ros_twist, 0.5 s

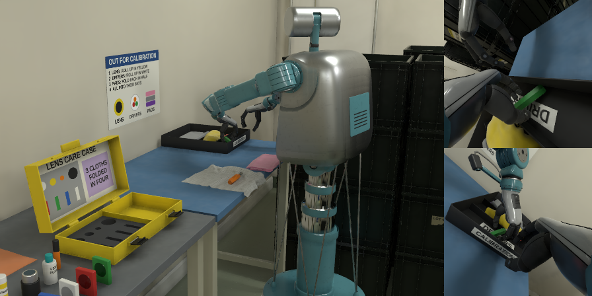R 467 -143 918, 24 4 -97, 96 16 24, 39, tips 15 19 125, 21 74 126, 4 74 126. L 547 -79 858, 18 -11 -98, 31 95 -5, 37, tips 15 -21 124, 21 -73 125, 4 -73 125. Base. Camera -937 1838 1462, 60 -76 -26, -78 -62 1

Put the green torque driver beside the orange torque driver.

right_twist: {linear: {x: 0.000, y: 0.000, z: 0.000}, angular: {x: 0.00, y: 0.00, z: 0.00}}
right_gripper: {position: 0.040}
right_thumb: {thumb_x: 0.000, thumb_y: 0.000, thumb_z: 0.000}
right_index: {index_x: 0.000, index_y: 0.000, index_z: 0.000}
right_middle: {middle_x: 0.000, middle_y: 0.000, middle_z: 0.000}
left_twist: {linear: {x: -0.001, y: 0.001, z: -0.012}, angular: {x: 0.00, y: 0.00, z: 0.00}}
left_gripper: {position: 0.034}
left_thumb: {thumb_x: 0.000, thumb_y: -0.008, thumb_z: -0.001}
left_index: {index_x: 0.000, index_y: 0.006, index_z: -0.001}
left_middle: {middle_x: 0.000, middle_y: 0.003, middle_z: -0.001}
cmd_vel: {linear: {x: 0.000, y: 0.000}, angular: {z: 0.000}}
